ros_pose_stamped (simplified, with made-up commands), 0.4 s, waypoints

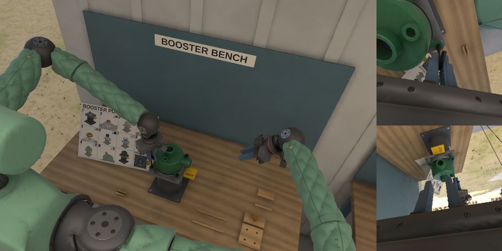R 630 -492 1122, 1 71 -71, -100 1 0, 24. L 570 -116 1000, 1 1 -100, -78 62 0, 6. Base. Camera -151 -510 1997, 68 22 -70, 34 -94 4
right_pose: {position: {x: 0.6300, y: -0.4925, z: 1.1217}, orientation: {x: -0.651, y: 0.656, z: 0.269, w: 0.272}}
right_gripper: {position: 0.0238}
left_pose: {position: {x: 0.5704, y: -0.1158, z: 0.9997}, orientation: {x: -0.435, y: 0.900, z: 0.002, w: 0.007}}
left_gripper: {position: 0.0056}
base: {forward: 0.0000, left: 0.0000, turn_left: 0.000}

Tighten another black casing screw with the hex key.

right_pose: {position: {x: 0.6305, y: -0.4933, z: 1.1211}, orientation: {x: -0.651, y: 0.656, z: 0.269, w: 0.272}}
left_pose: {position: {x: 0.5703, y: -0.1156, z: 0.9975}, orientation: {x: -0.235, y: 0.972, z: 0.003, w: 0.005}}
left_gripper: {position: 0.0004}
base: {forward: 0.0001, left: 0.0000, turn_left: 0.000}
